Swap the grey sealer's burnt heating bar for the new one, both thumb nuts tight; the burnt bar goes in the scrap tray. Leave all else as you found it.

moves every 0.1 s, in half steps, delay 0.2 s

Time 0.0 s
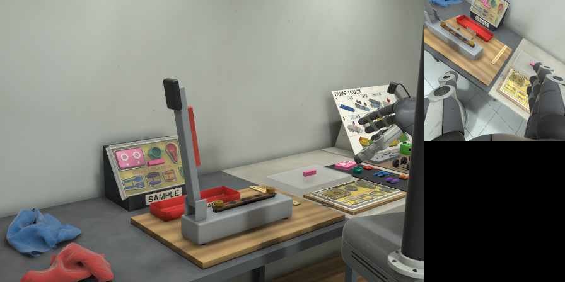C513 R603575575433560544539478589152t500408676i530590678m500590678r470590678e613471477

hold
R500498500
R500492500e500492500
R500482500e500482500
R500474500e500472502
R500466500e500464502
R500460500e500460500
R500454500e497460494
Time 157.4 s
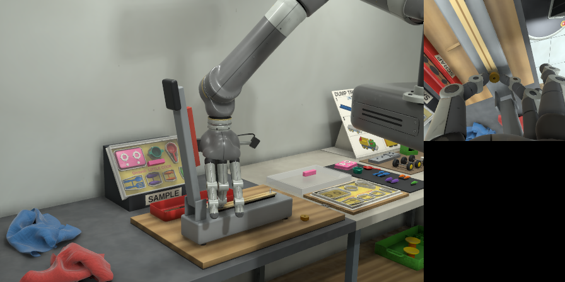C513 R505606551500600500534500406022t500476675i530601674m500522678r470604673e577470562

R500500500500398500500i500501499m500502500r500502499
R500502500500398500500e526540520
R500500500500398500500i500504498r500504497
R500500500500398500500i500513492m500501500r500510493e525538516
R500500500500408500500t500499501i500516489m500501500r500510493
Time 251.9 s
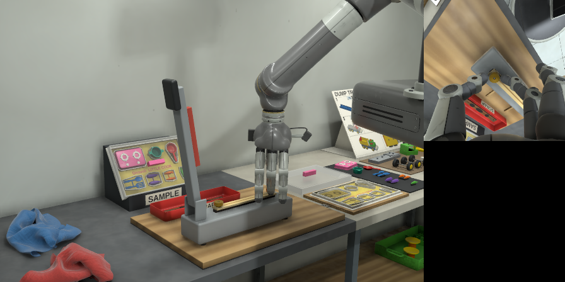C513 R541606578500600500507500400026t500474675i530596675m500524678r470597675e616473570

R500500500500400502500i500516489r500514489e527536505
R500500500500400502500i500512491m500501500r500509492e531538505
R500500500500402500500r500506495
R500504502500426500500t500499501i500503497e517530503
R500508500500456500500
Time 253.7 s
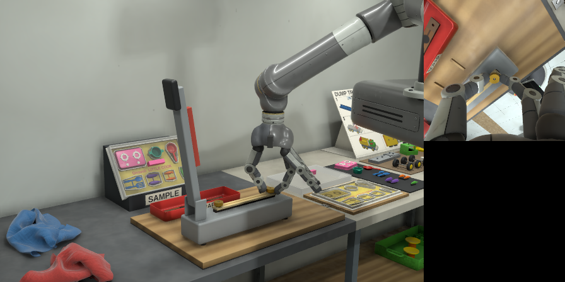C513 R541607578500600500598500479018t500478676i530619662m500519678r470621660e625486572

R500500500500538500500t500520491i500492506r500492506
R500500500500574502500i500494504r500492506e489480498
R500500500502588502500i500495503r500492505
R500500498500590500500t500519492i500496503r500492505e477468496
R500500498500590500500t500514495i500494504m500476490r500492505e477470496
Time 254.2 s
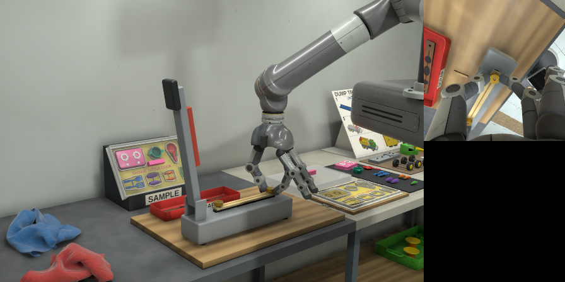C513 R541607578500600500578500438017t500479675i530609669m500519678r470610669e622482572

R500498500500592500500t500509497m500484494r500492505
R504500501500592500500t500510496i500499500m500482493e477470494
R502500502500584500500t500513495i500501499m500479492r500497501
R504500501500552500500t500516494i500500499m500476490
Rt500518493i500496502m500472488
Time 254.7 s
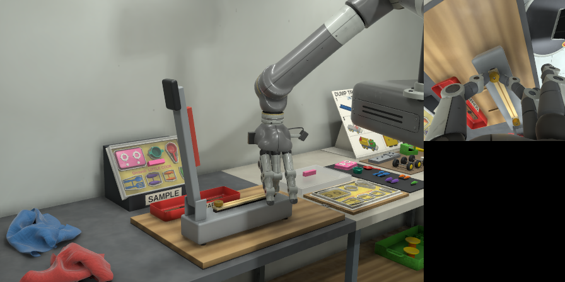C513 R541607578500600500504500400019t500478676i530605672m500520678r470599675e615473570

R498500502500502500500t500520492i500495503m500469485r500497501
Ri500494503m500467484r500496502
Ri500496502r500496502
R498500500t500515494i500499500m500474489r500498501
R498498500t500505498i500502499m500491497r500501499
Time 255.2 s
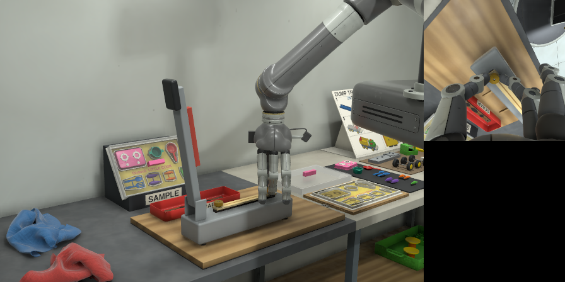C513 R541607578500600499497499400018t500478675i530598675m500520678r470596676e615472570

R498494500t500499500i500503499m500501500r500502499e502498500
R498480500t500498500m500502500e506488497
R498464500t500497500m500503500e509474492
R504448497504500501500t500495500m500504500e516458485
R514436498509500505500t500488500i500511493m500512499r500513493e528442477
R530426495520500513500t500481500i500513492m500519499r500518489e546416462
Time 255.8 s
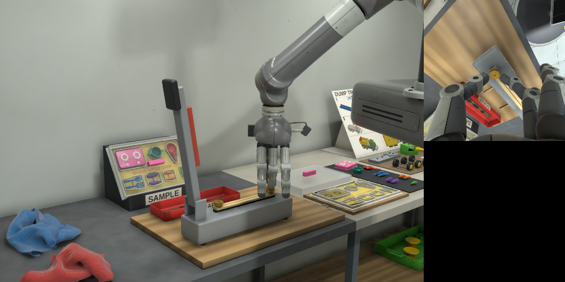C513 R541600578499600501497501400025t500475676i530601674m500524679r470598675e617467568

R545424490534500519500t500475500i500513491m500524499r500518489e558400445
R550432485536500520500t500475500i500510492m500523500r500515489e567418444
R546444486532500521500r500510492e586460457
R535460492525500518500t500490500i500507494e578486470
R524474496518500511500r500504496e552498481
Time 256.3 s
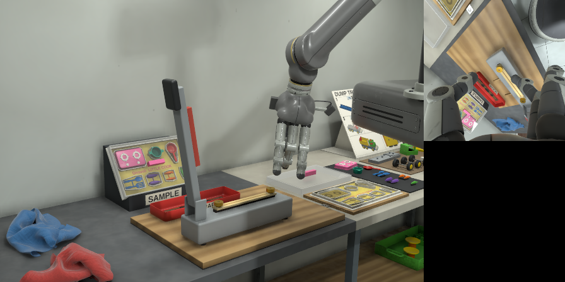C513 R553579575482593531494530405085t500445676i530614666m500554678r470621661e634447556

R510486498511500504500r500504496e525502492
Rr500505496e508502499
Ri500505496r500503497
Rr500504497
Ri500506495r500501499
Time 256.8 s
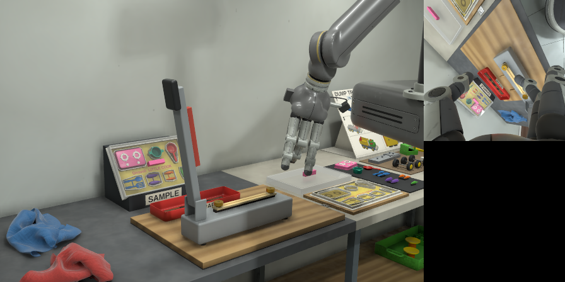C513 R555577575479591537493536407089t500443676i530616665m500555678r470623658e641446553

hold
Ri500505496
Ri500505496r500502498
Ri500505496
Ri500504497
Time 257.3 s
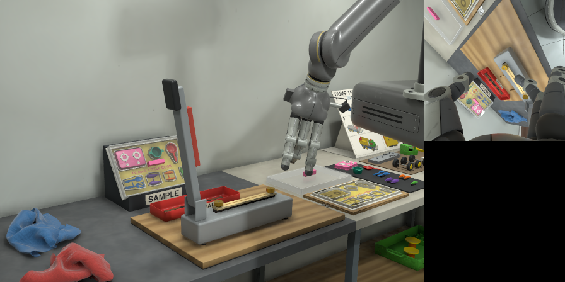C513 R555577575479591537493536407089t500443676i530621660m500555678r470622659e641446553

hold
hold
hold
hold
hold
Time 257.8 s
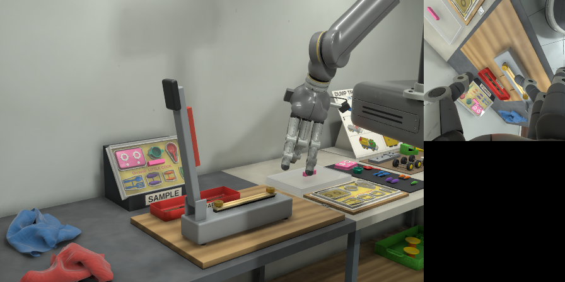C513 R555577575479591537493536407089t500443676i530624658m500555678r470622659e641446553

hold
hold
